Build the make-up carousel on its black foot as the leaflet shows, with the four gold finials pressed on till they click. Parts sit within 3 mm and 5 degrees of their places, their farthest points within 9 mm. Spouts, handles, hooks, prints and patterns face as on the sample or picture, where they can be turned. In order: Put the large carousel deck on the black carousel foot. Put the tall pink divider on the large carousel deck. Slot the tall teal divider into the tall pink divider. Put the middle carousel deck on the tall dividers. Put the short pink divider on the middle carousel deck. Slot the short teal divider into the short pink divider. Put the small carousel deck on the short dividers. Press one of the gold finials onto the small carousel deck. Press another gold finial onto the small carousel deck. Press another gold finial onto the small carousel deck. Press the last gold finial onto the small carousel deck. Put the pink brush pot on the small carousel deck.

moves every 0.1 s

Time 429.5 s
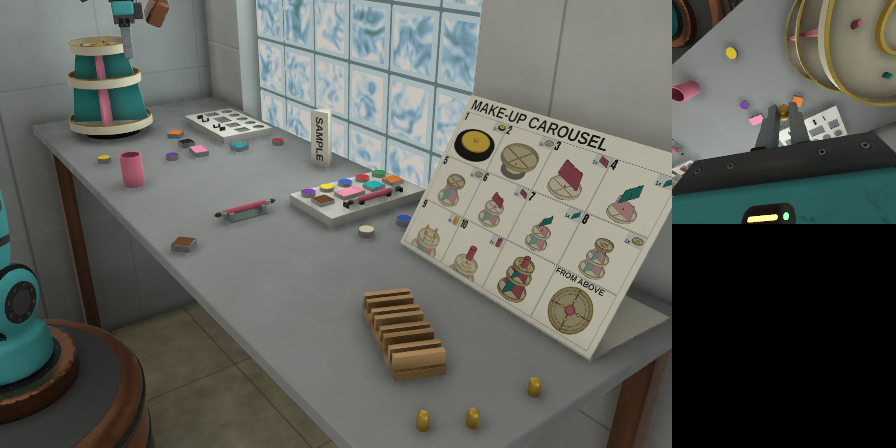C525 R370572643500600500468500595014

R470466561500512500500
R468481560500512500500
R473497548500509500500
R481507534500507501500
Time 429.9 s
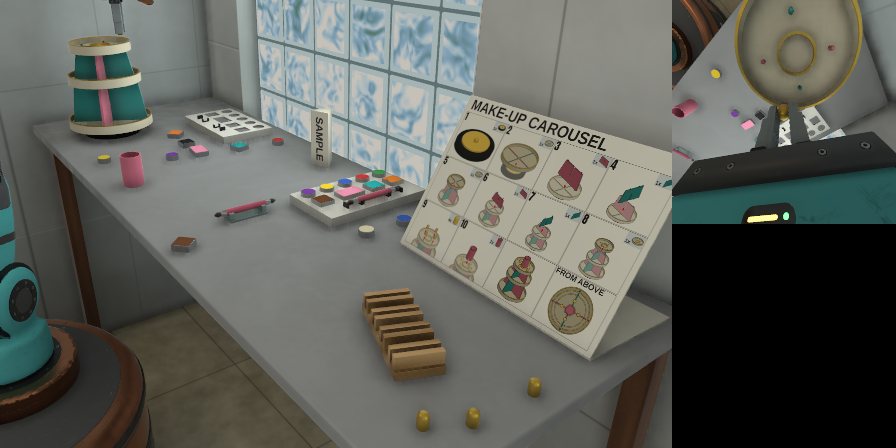C525 R359561665500600499483501598014

R490508516
R497505506
R500500500501500500500
R500499499
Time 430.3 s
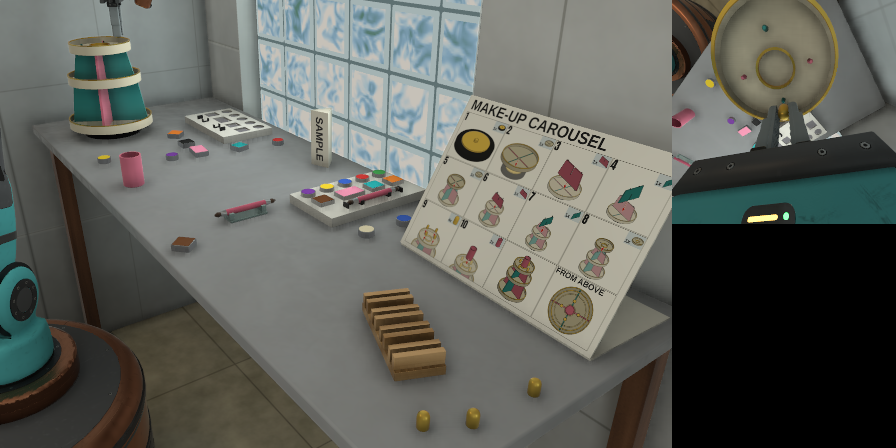C525 R357564669499600500486500599014

hold
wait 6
R501498498
hold
hold
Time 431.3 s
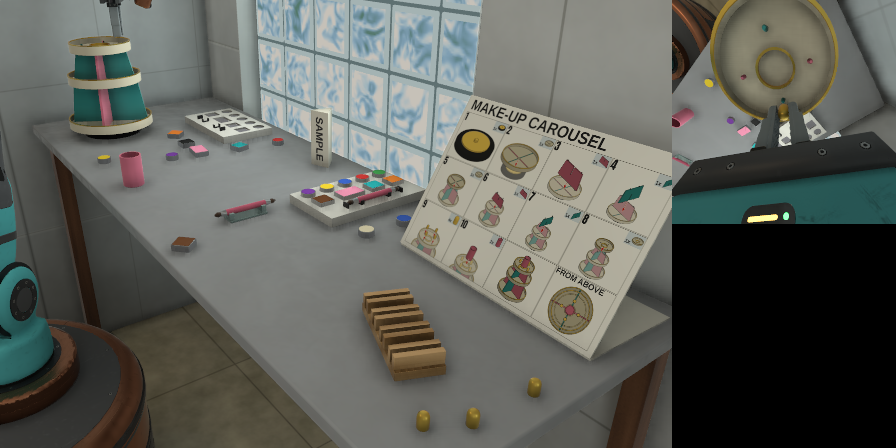C525 R357564669500600500485500599014

R498501498
R496504498
R496506498
R498505498
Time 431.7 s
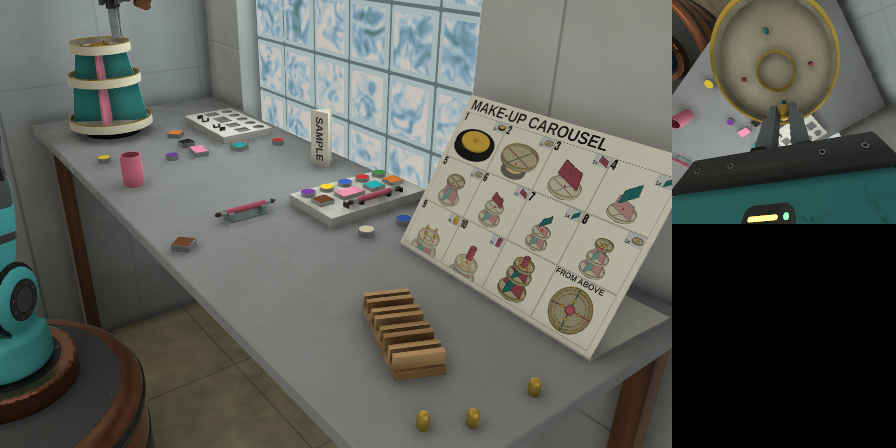C525 R356565669500600500485500599014

R500505498
R500504499
R500504499
R500504499
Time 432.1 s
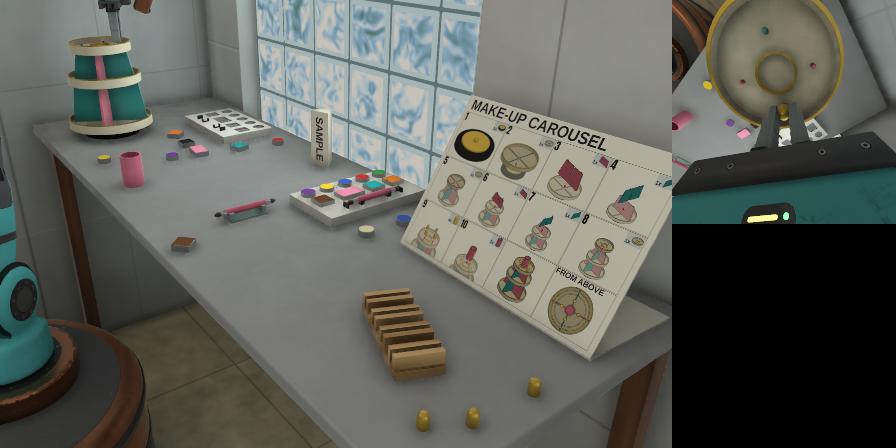C525 R356567669500600500485500599014

R501503498
R501503498
hold
hold
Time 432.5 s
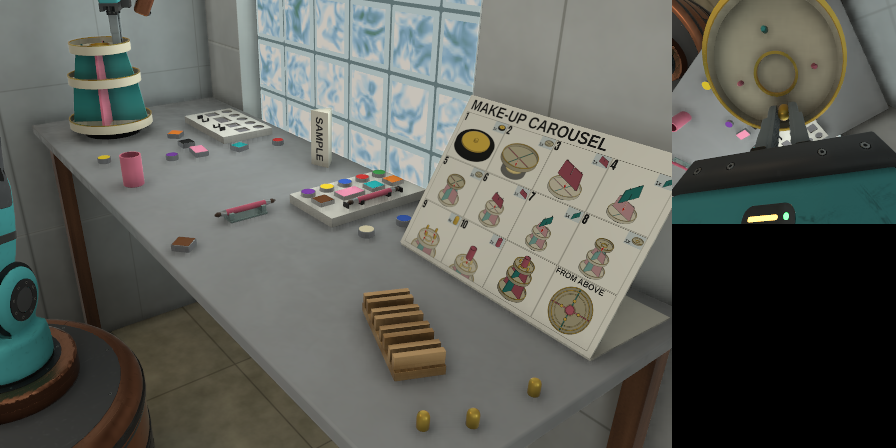C525 R356568669500600500485500599014

R500499499
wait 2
R500500498
R500502498
R500504498
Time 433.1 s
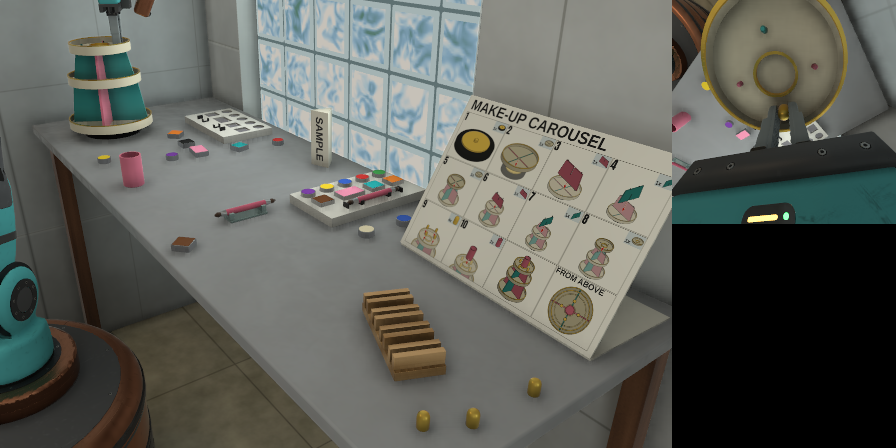C525 R356569669500600500485500599014

R500506499
R500507499
R500510499
R500512499
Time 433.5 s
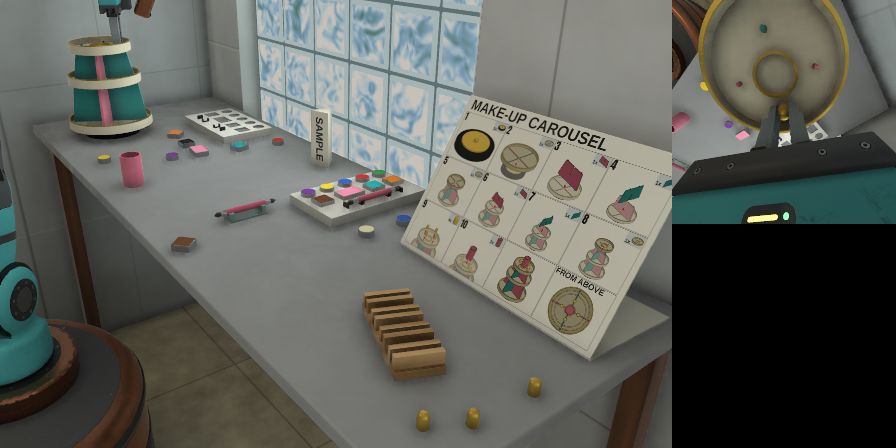C525 R356569669500600500485500599014

R500513499
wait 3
R500506499
R500500499499500500510
R500498499499500500508
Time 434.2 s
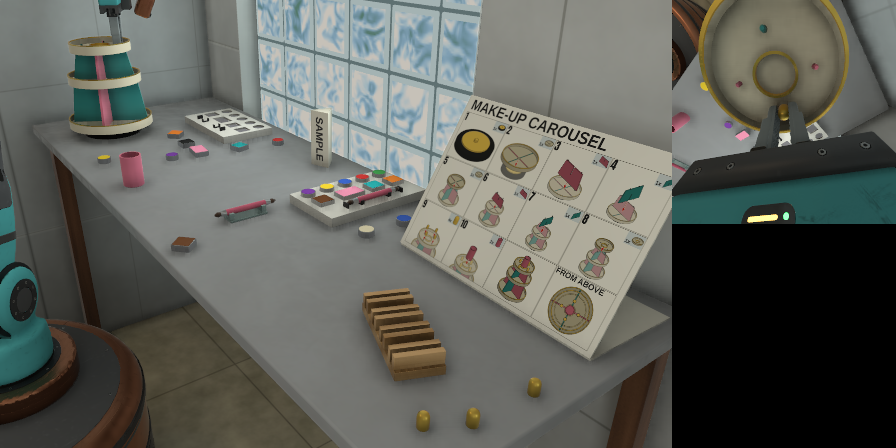C525 R356570669500600500485500599016

R500498499500500500500
hold
R500495497
R500488498
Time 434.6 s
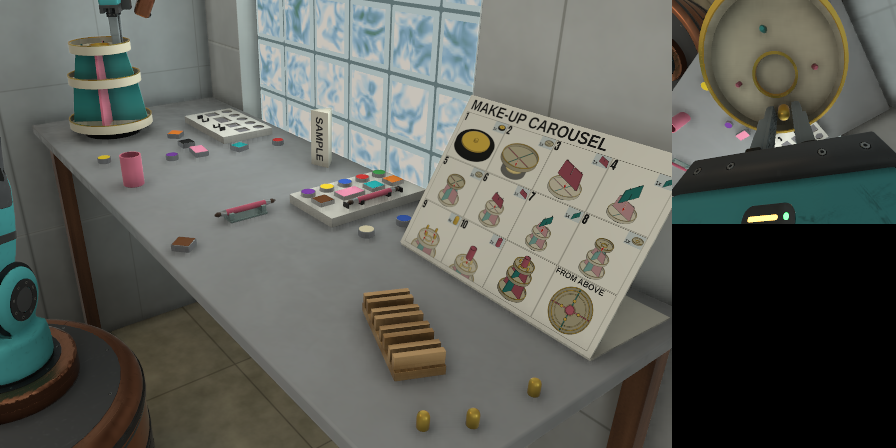C525 R356569669500600500485500599022

R501480496
R506474488
R513475476
R523480457
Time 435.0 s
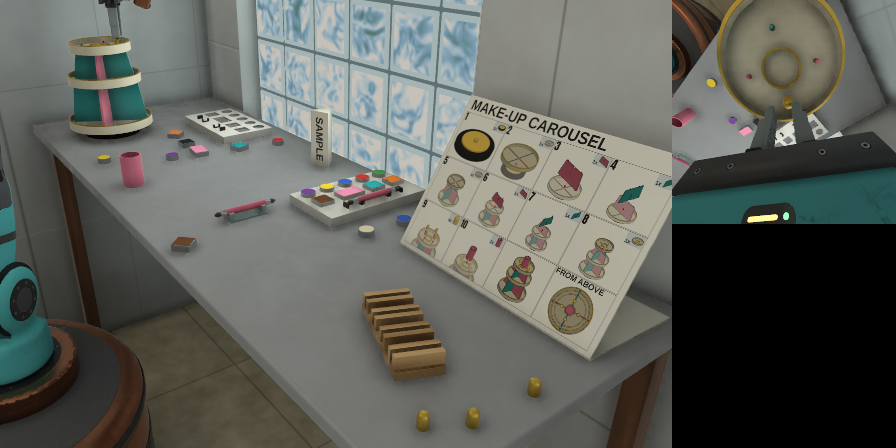C525 R357563666500600500485500599022

R531487442500500500509
R537493431
R540498427
R541503427
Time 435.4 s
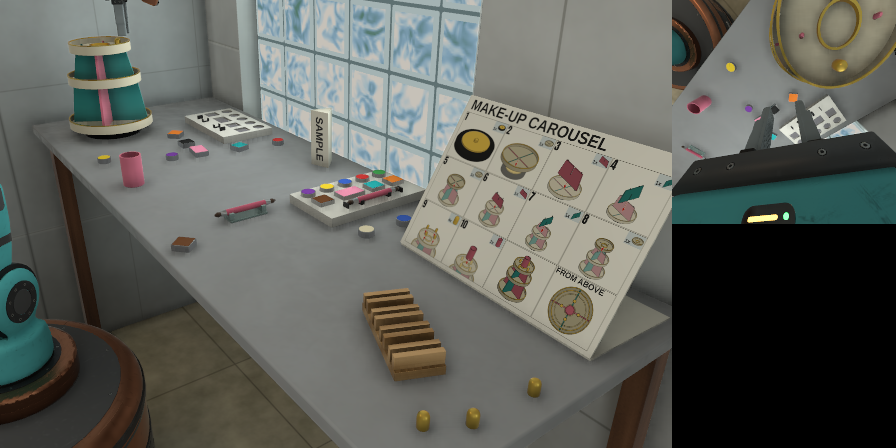C525 R367560649499600500485500599031

R541506426
R541508426
R541509426
R541509427
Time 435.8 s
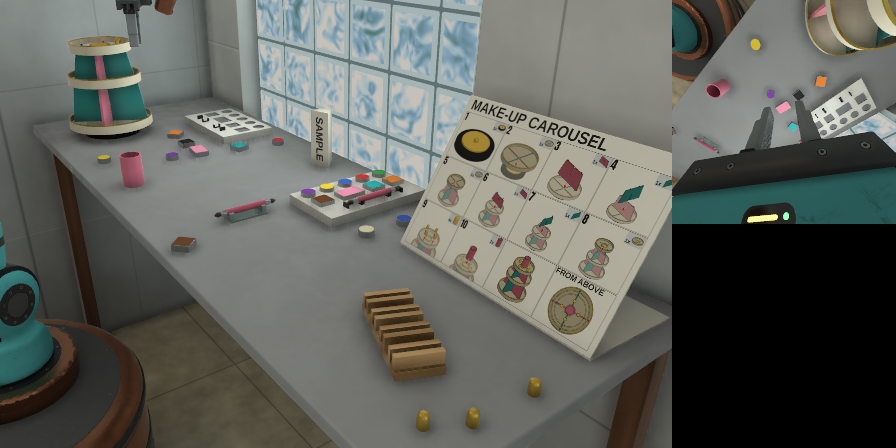C525 R383562621499600500485499599031

R541510427
R541511427
R541512427
R541513427
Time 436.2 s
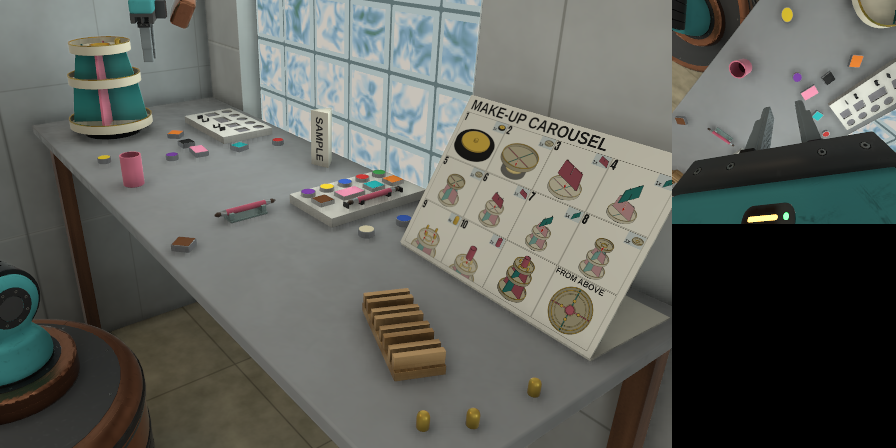C525 R397566597499600501485499599031

R541513427
R541514427
R541514427
R541514427
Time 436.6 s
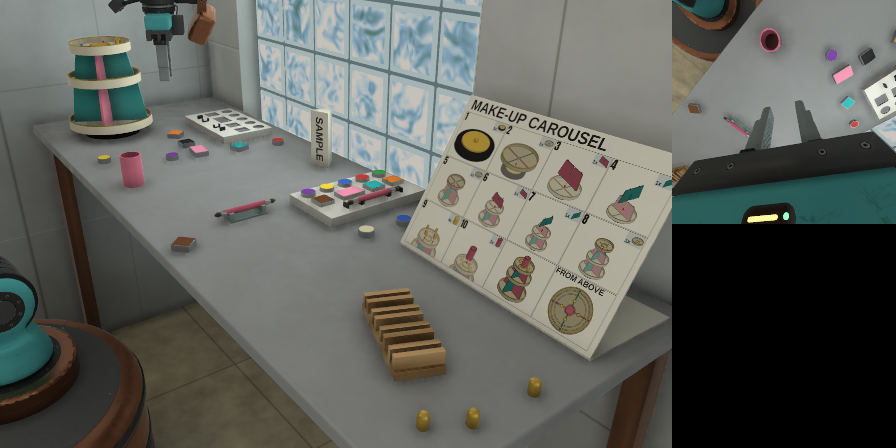C525 R411571573499600501485499599031

R541514428
R541515428
R541515428
R541515427
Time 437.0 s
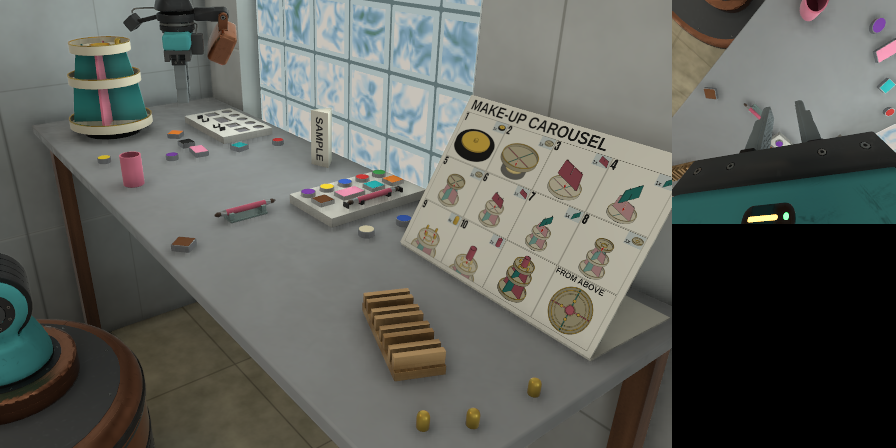C525 R425576549499600501485499599031

R542515427
R542516427
R542516427498500499500
R542516427
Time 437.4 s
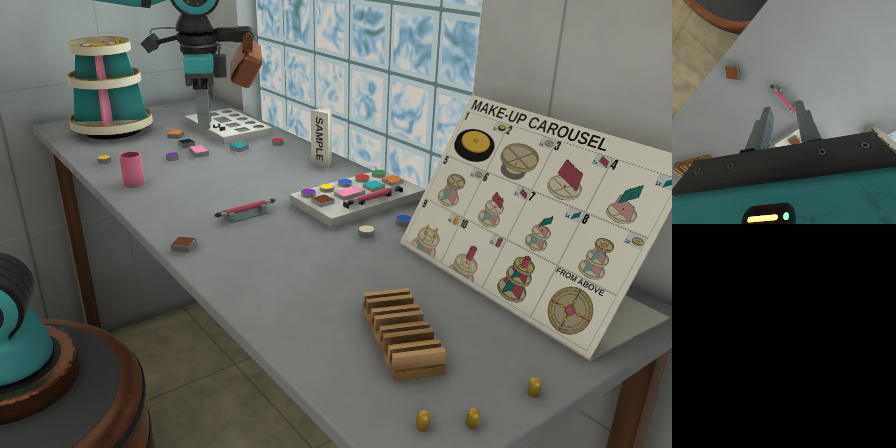C525 R440582525499600501486499599031

R541516427
R541516427
R541516427
R542515427
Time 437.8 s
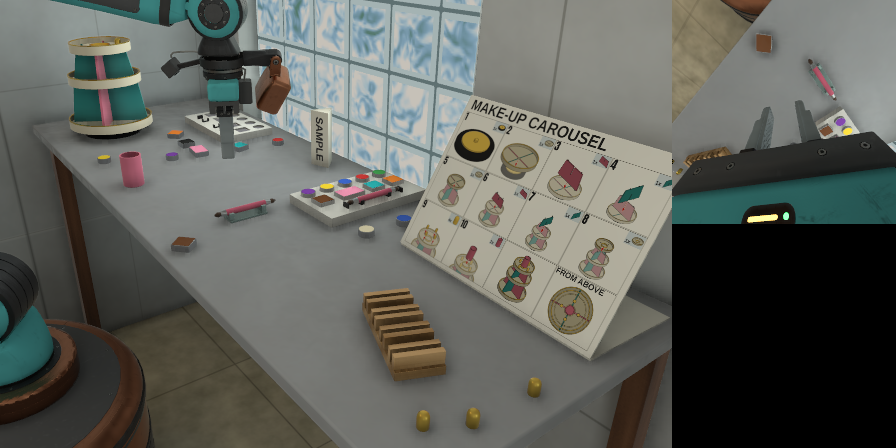C525 R454587501500600500486500599031

R542516427
R542516427
R541516427
R541516428
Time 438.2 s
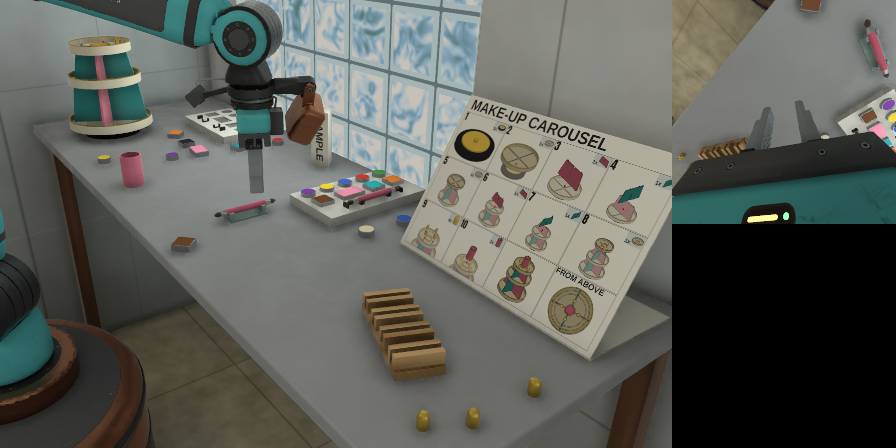C525 R466592480500600500486500599031

R541515428
R541516428
R541515427
R541515427
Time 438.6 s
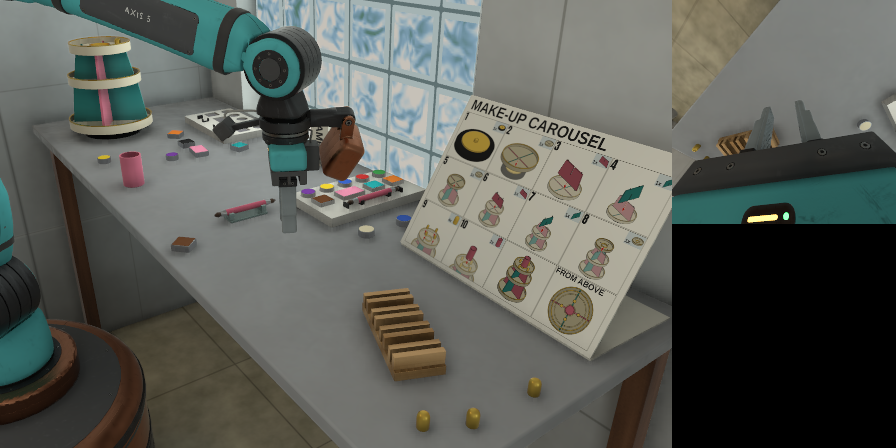C525 R480598457500600500486500599031

R542515427
R542515427
R542515427
R541515427
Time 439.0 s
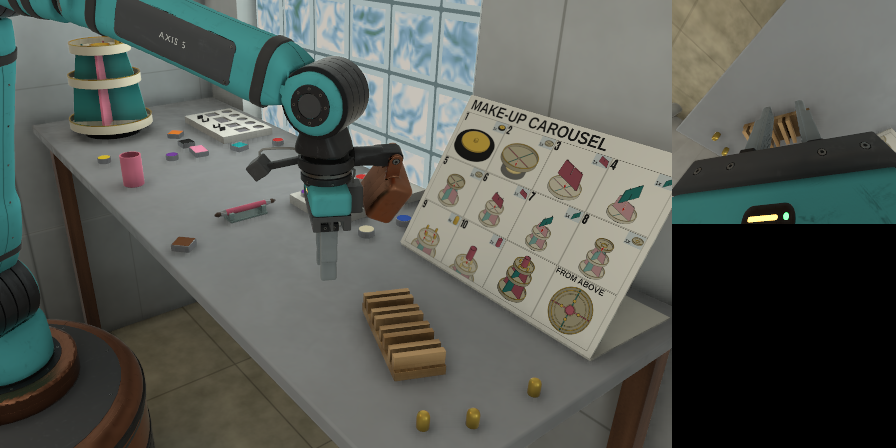C525 R496603430500600500486500599031

R541515427
R542515427
R541514428
R540514431
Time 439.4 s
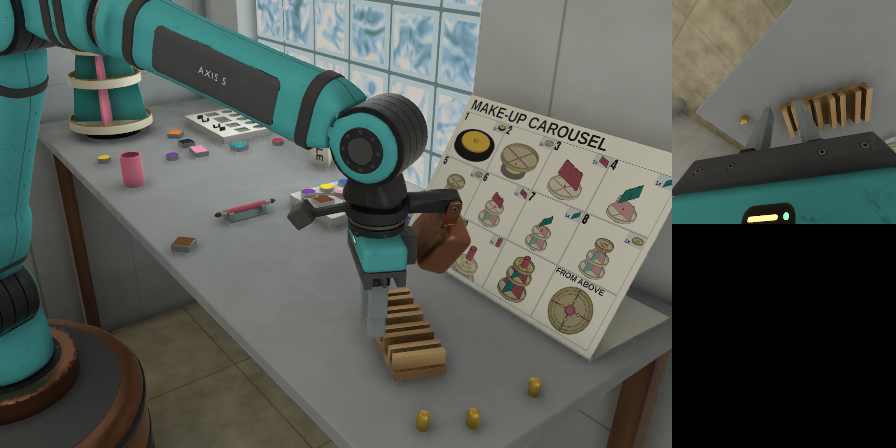C525 R511609406500600500486500599031

R536515436
R527517451
R518517467
R509512484
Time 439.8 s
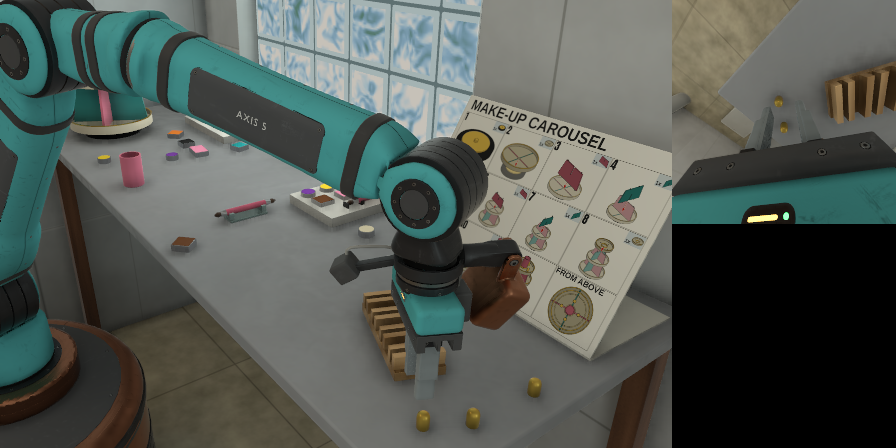C525 R521614388500600500486500599031

R503505493
hold
hold
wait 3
R498498501
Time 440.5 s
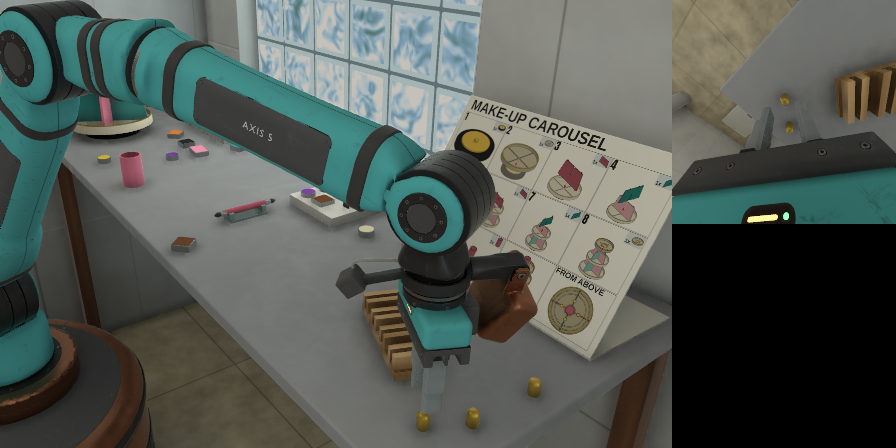C525 R523616386500600499485501599031

hold
hold
R499499501500501500500
hold
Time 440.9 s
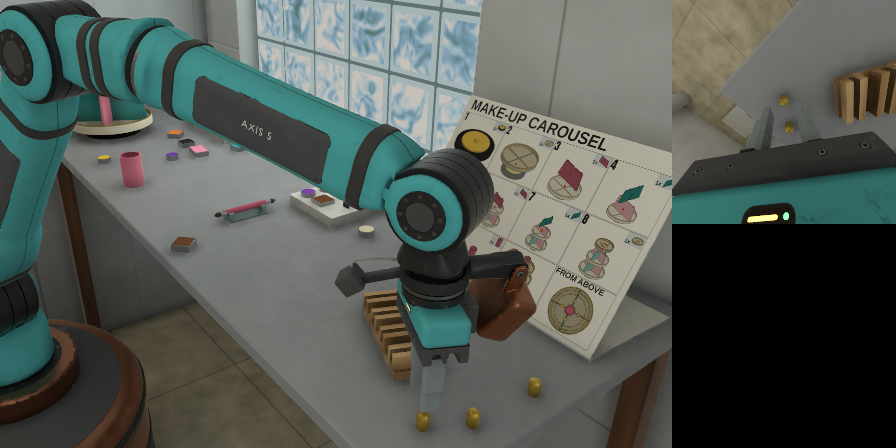C525 R522616386500600499486501599031

hold
hold
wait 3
R498505499
R498512499500499500500
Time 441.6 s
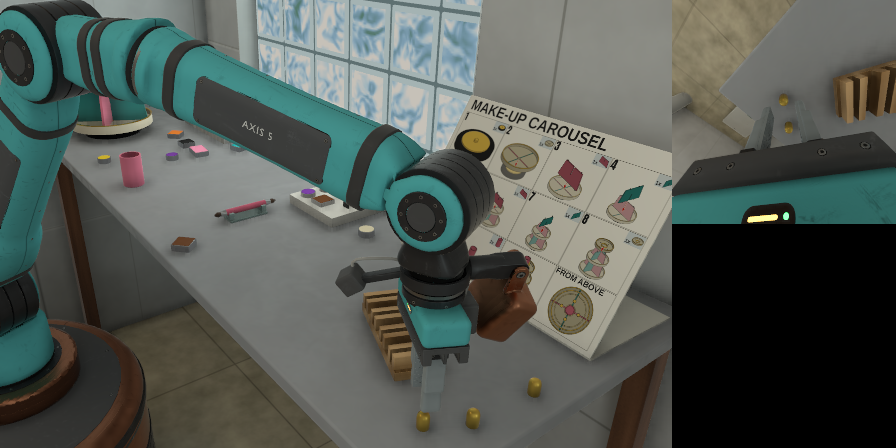C525 R522616386500600499486501599031

R498518499
R499520499
R499519500
R499516500
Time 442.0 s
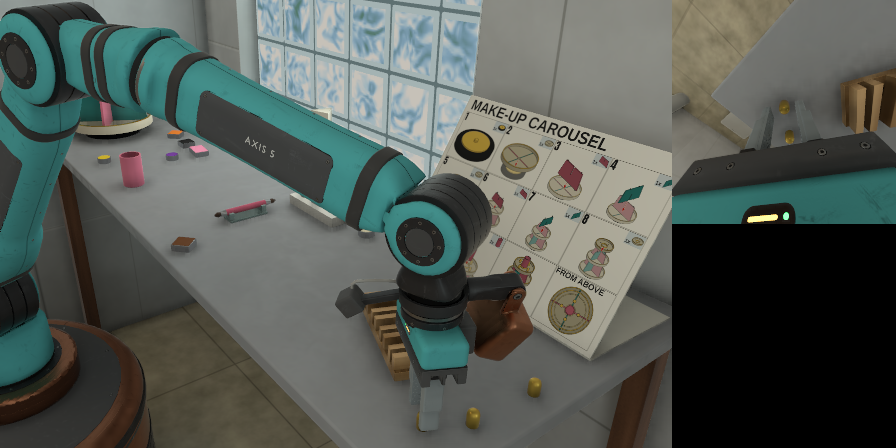C525 R522622386500600499485501599031

R499511500
hold
hold
hold
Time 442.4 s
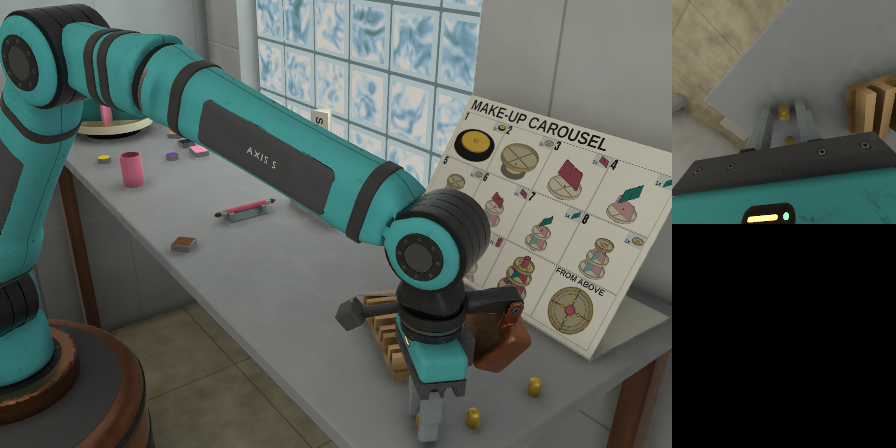C525 R522626386500600499485501599031

R498498500501500499469
hold
hold
R499498500500500500500
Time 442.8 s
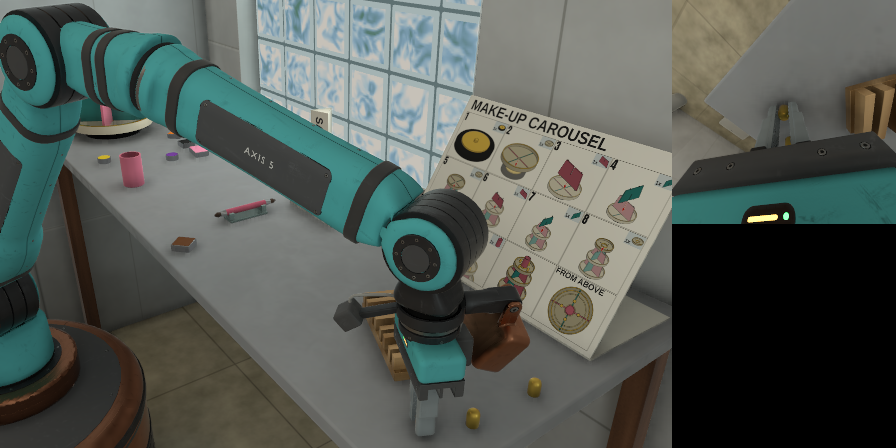C525 R522626386500600500485500599014

hold
hold
R499488500
R498477501
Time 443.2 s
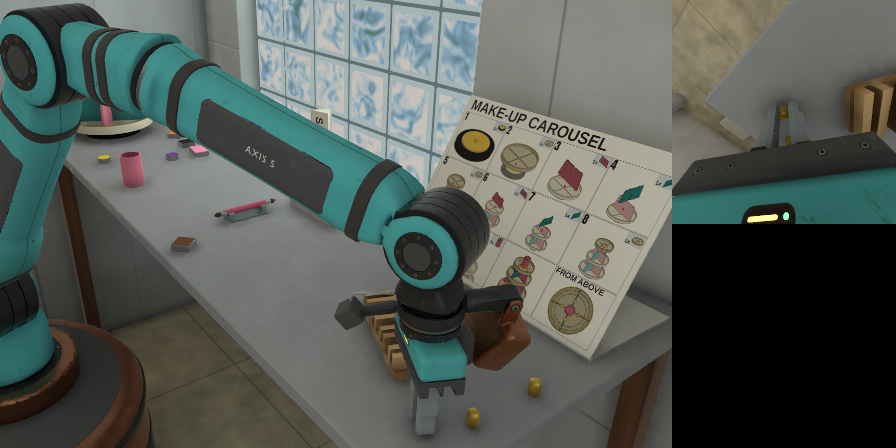C525 R522626386500600500485500599014

R495467507
R489466517
R479470535
R469476553
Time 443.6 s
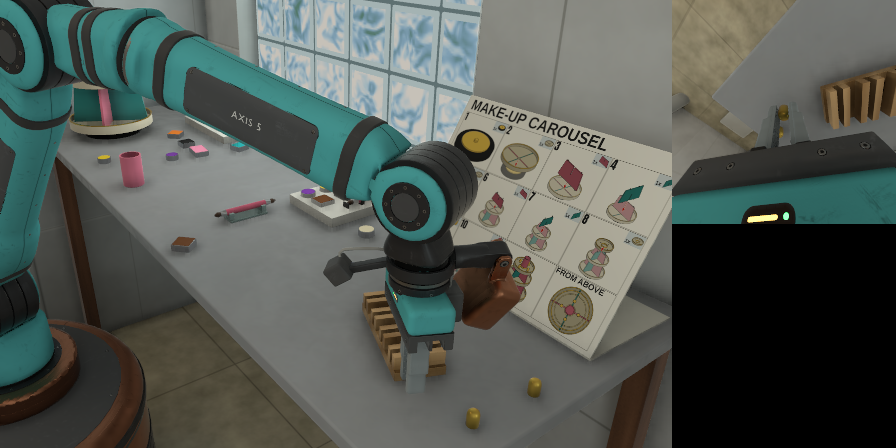C525 R518615393500600500486500599014

R461481566
R457484572
R455486572
R455486573
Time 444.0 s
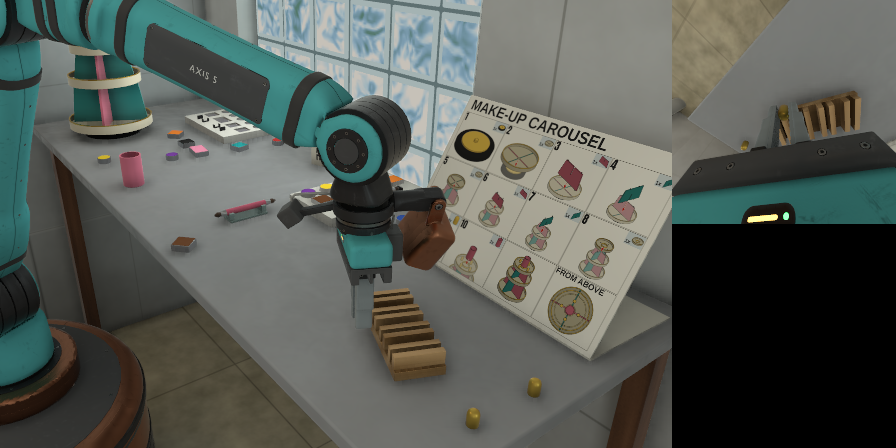C525 R506610414500600499485501599014

R454485572
R454484572
R454483572
R454483572
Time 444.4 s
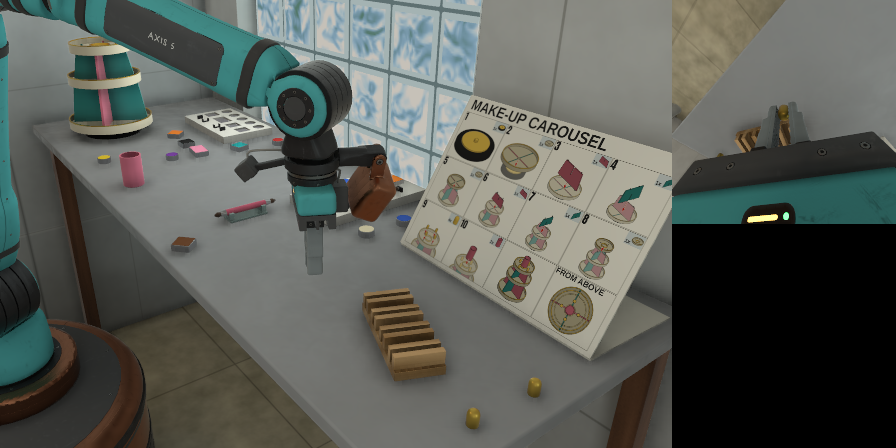C525 R488604441500600499485501599014

R453483572
R453483571
R453483571
R454483571
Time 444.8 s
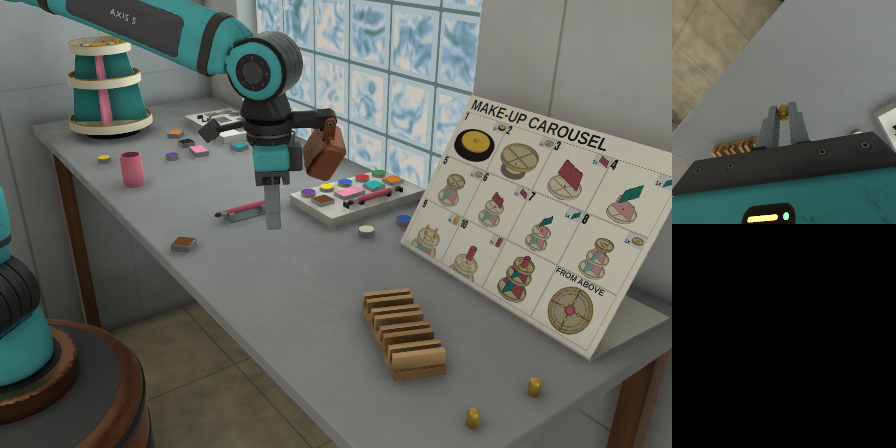C525 R472599465500600499485501599014

R454483571
R454482571
R453482571
R453482571
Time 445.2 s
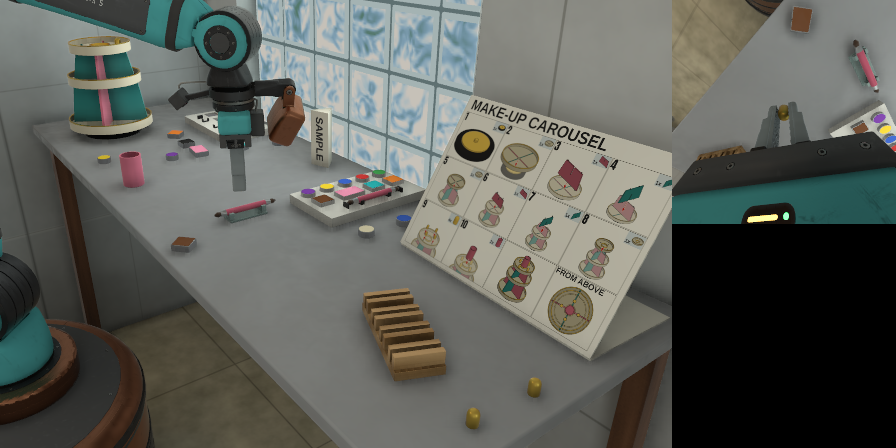C525 R457594489500600499485501599014

R453482571
R453482571
R453481571
R453481572
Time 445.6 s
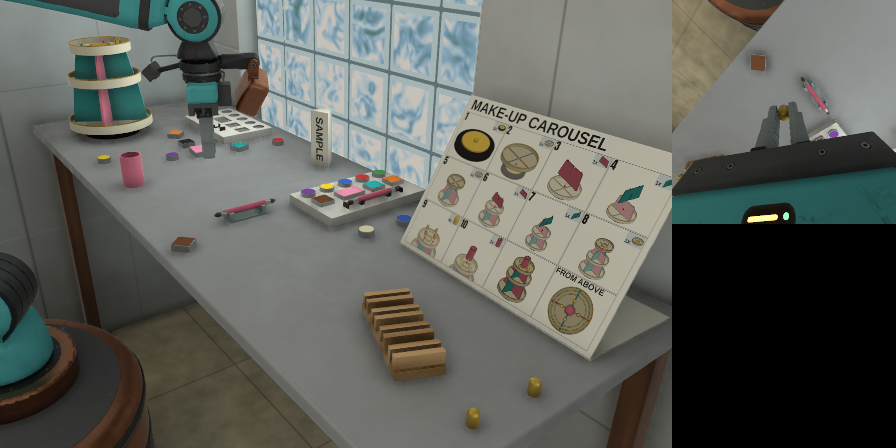C525 R440588512501600499485501599014

R453481572
R454482571
R454482570
R455483569
